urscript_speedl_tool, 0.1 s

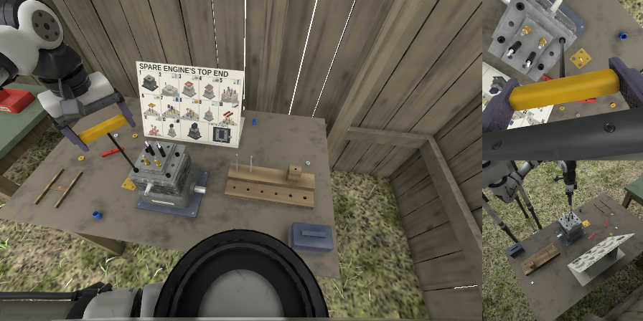R -303 350 331, 0 100 1, -74 1 -68, 99. Base. Head 0 54. Camera 694, 0 81 59, 100 0 0

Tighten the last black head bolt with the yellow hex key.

speedl(in_tool([0.000, 0.000, 0.000, 0.00, 0.00, 2.18]), a=5)
rq_move(48)
set_base([0.000, 0.000, 0.00])
set_head([0.00, 0.00])
